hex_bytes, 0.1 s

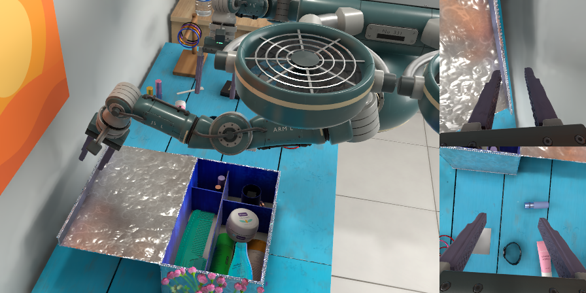R 18 831 1177, -9 91 -40, -98 -1 20, 80. L -259 860 935, -40 89 20, -88 -44 17, 36. Camera 1041, 2 65 76, 100 -4 0

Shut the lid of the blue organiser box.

8008008008008008000008067D785E80080080096A
